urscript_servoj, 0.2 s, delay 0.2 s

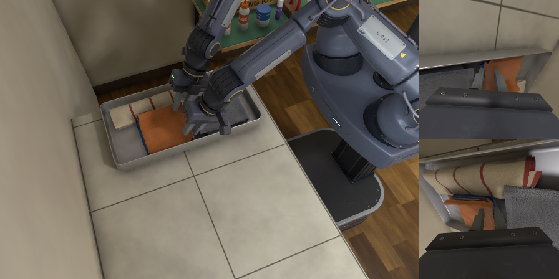R joints 0 46 -1 96 -37 14 -63, 592 -175 48, 43 14 -89, -90 0 -44, 22. L joints -64 88 -69 80 -100 -42 71, 592 -78 48, 43 -14 -89, 90 0 44, 22. Torso joints 515. Base. Camera 730 455 874, -18 -50 -85, -93 36 -1
servoj([0.0016, 0.7986, -0.0228, 1.6835, -0.6516, 0.2505, -1.0998]) # right
rq_move(204) # right
servoj([-1.1116, 1.5427, -1.2119, 1.3930, -1.7454, -0.7401, 1.2403]) # left
rq_move(203) # left
set_torso([0.515])
set_base([0.000, 0.000, 0.0000])

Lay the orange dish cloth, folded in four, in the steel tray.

servoj([-0.0089, 0.7789, -0.0350, 1.7118, -0.6528, 0.2408, -1.0883]) # right
servoj([-1.1327, 1.5326, -1.2097, 1.4195, -1.7440, -0.7377, 1.2346]) # left
